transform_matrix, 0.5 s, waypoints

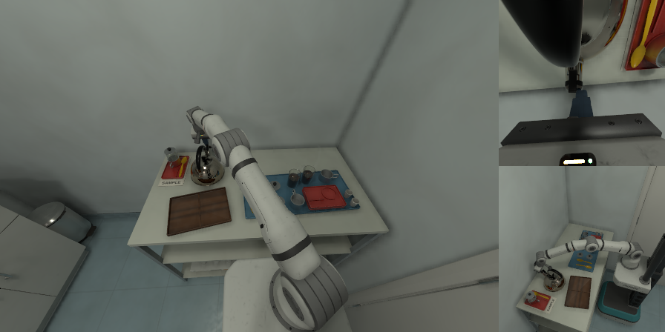R 780 350 967, 29 0 -96, 1 100 0, 0. Base. Camera 4 146 1571, 69 -4 -72, -6 -100 0
matrix: -0.956 0.005 0.294 0.780 0.006 1.000 0.002 0.350 -0.294 0.004 -0.956 0.967; gripper: 0.000
base: 0.000 0.000 0.000

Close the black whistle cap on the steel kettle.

matrix: -0.956 0.006 0.292 0.779 0.006 1.000 0.001 0.350 -0.292 0.003 -0.956 0.963
